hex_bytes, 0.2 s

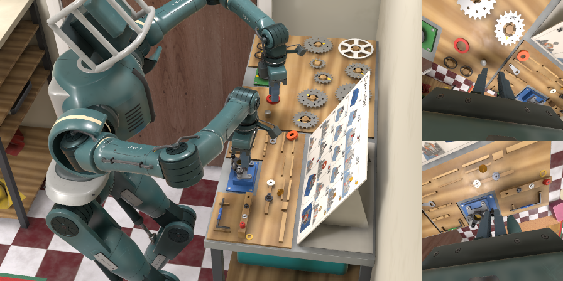R 27 1307 1364, 0 100 0, -26 0 -97, 9. L 121 1316 1657, -1 100 0, 16 0 -99, 24. Base. Camera 1428, -3 67 74, 100 5 0

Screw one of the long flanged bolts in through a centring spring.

79F6DB7FB7FB7FB3F6FFF800800800800800800C86800800800
